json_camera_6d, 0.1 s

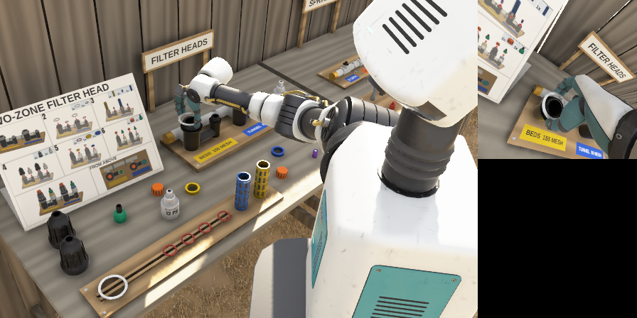R -149 -125 1446, -6 76 65, -62 -54 57, 61, tips 15 8 124, 23 84 125, 6 85 125, -10 41 62, -22 39 56. Base. Camera 987, 6 -76 -65
{"arm": {"position": [-0.149, -0.125, 1.446], "rotation": [-0.781, 0.367, -0.505, -0.621, -0.539, 0.569], "gripper": 0.061, "thumb": [0.015, 0.008, 0.124], "index": [0.023, 0.084, 0.125], "middle": [0.006, 0.085, 0.125], "ring": [-0.010, 0.041, 0.062], "little": [-0.022, 0.039, 0.056]}, "base": [0.000, 0.000, 0.000]}

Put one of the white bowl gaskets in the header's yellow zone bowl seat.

{"arm": {"position": [-0.148, -0.124, 1.446], "rotation": [-0.782, 0.366, -0.505, -0.621, -0.539, 0.569], "gripper": 0.046, "thumb": [0.015, 0.012, 0.124], "index": [0.024, 0.081, 0.125], "middle": [0.006, 0.084, 0.125], "ring": [-0.010, 0.041, 0.062], "little": [-0.021, 0.039, 0.056]}, "base": [0.000, 0.000, 0.000]}
